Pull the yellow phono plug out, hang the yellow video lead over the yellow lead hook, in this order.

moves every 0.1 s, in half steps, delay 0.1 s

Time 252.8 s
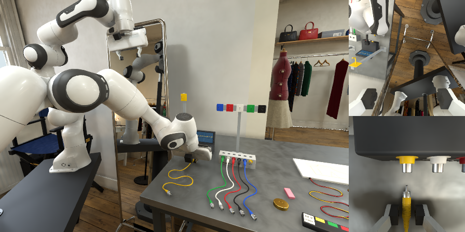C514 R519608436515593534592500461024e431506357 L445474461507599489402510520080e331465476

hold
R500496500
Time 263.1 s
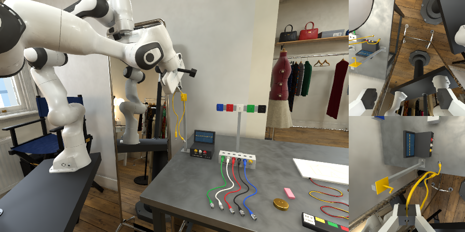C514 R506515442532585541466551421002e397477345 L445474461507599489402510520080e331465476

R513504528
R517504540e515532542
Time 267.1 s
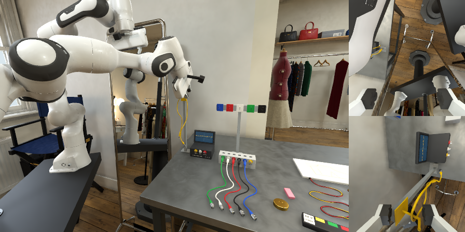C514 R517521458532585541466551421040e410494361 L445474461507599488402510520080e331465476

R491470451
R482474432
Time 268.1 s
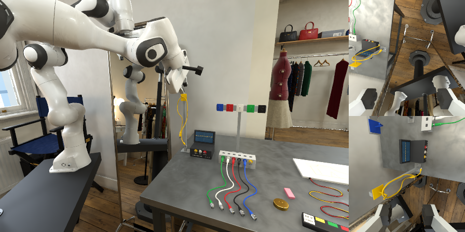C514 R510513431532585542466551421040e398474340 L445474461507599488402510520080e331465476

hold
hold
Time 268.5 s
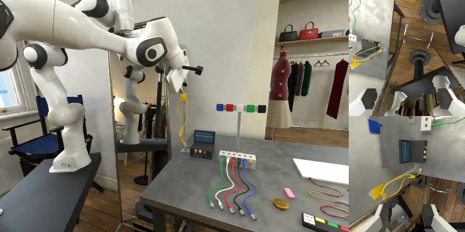C514 R510513431532585541466551421040e398474340 L445474461507599489402510520080e331465476

hold
hold
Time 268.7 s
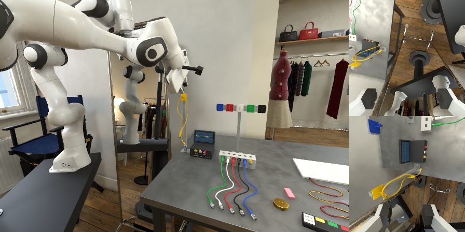C514 R510513431532585541466551421040e398474340 L445474461507599489402510520080e331465476

hold
hold
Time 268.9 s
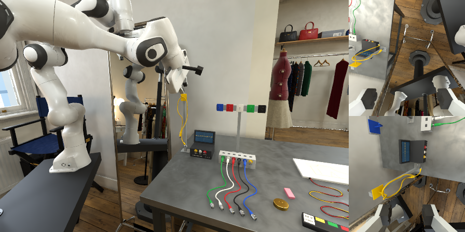C514 R510513431532585541466551421040e398474340 L445474461507599489402510520080e331465476

hold
hold
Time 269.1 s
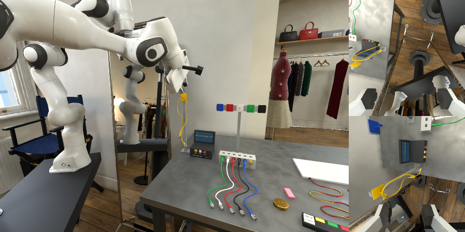C514 R510513431532585541466551421040e398474340 L445474461507599489402510520080e331465476

hold
hold
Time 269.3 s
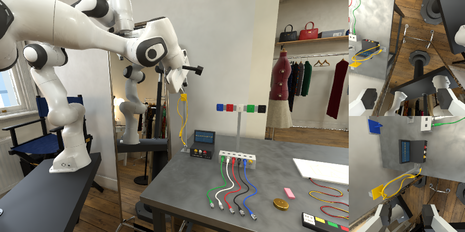C514 R510513431532585541466551421040e398474340 L445474461507599489402510520080e331465476

done
